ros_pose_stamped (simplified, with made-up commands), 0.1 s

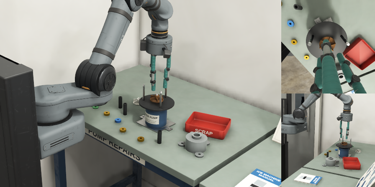R 585 12 176, 0 0 -100, 97 25 0, 46. Base. Camera -686 -1116 912, 66 63 -42, 70 -72 2
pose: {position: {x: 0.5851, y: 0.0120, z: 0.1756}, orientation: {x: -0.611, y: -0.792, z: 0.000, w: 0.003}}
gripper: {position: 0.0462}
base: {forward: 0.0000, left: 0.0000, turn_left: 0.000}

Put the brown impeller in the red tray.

pose: {position: {x: 0.5851, y: 0.0110, z: 0.1446}, orientation: {x: -0.611, y: -0.792, z: -0.001, w: 0.002}}
gripper: {position: 0.0357}
base: {forward: 0.0000, left: 0.0001, turn_left: 0.000}
